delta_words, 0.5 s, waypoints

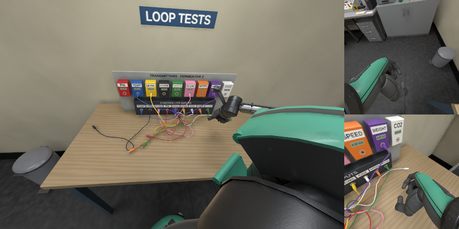R 247 424 481, -38 87 31, 82 16 55, 12, tips 17 28 106, 18 66 108, 7 43 74, -10 40 66, -21 39 60. L -569 381 -61, -4 89 45, 89 -17 43, 10, tips 18 -29 106, 18 -65 108, 6 -44 74, -10 -41 66, -22 -39 60. Base. Head -41 37. Camera 557, 3 64 76, 100 -5 0

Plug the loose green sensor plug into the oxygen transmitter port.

R left 73 up 3 near 30 tipaway 3 ccw 34 tipright 1 close 1t500500500i500500500m500500500r500501499l500500499 L right 0 open 1t500500501i500500500m500501500r500500499l500500500
